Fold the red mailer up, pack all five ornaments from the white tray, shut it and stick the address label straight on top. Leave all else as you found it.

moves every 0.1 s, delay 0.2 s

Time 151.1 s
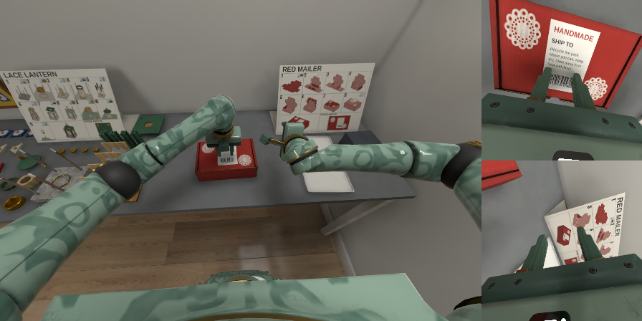C553 R536600356501547588501412547050e605560292 L484619346499599514599500510035e430577293 E497553

L500512498
hold
L500504499
hold
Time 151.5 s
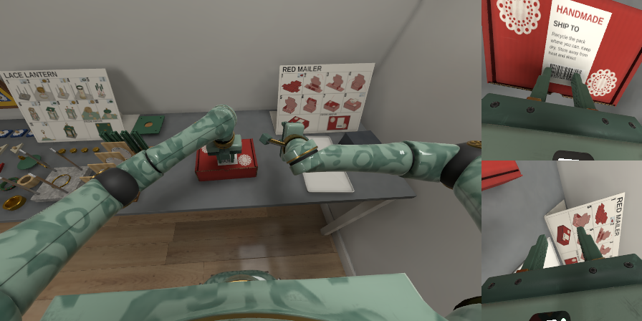C553 R536600356502546589501411546050e604560292 L485623342499599514599500510035e429580290 E497553

L499500499500500500503
R500500500 L496481499
L489460498500500500516
L468455498
L448465497500500500515
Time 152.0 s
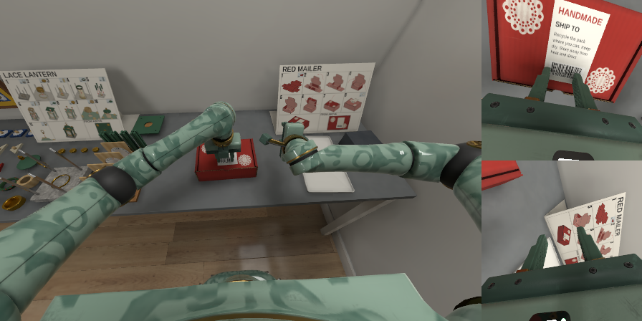C553 R535600356502547588501411547050e604560292 L483618342499599514599499510050e427579291 E497553

L436473497e449485490
L434475497499500501514e450486486
L434475497e453484484
L439476498e458483483
